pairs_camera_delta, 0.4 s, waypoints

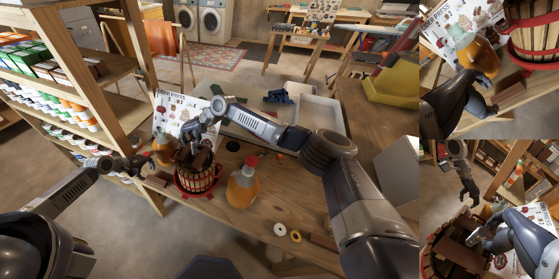R -78 19 661, -7 76 65, -92 -30 25, 24, tips 15 27 124, 24 66 125, 6 66 125, -10 43 56, -22 42 51. L -294 157 747, 11 70 70, -38 68 -62, 47, tips 15 -16 124, 23 -78 125, 6 -78 125, -10 -40 66, -21 -40 60. Base. Camera 1493, 0 -68 -74

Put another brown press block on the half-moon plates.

R: position x=+4 y=+11 z=+11 rotation rx=-0.4 ry=-1.0 rz=-0.1 grip=-15 thumb thumb_x=+2 thumb_y=+24 thumb_z=-8 index index_x=-3 index_y=-12 index_z=-3 middle middle_x=+0 middle_y=-11 middle_z=-4 ring ring_x=+0 ring_y=+0 ring_z=+0 little little_x=+0 little_y=+0 little_z=+0 | L: position x=+0 y=+0 z=+0 grip=+1 thumb thumb_x=+0 thumb_y=+0 thumb_z=+0 index index_x=+0 index_y=+0 index_z=+0 middle middle_x=+0 middle_y=+0 middle_z=+0 ring ring_x=+0 ring_y=+0 ring_z=-1 little little_x=+0 little_y=+0 little_z=+0 | base forward=+0 left=+0 turn_left=+0.0
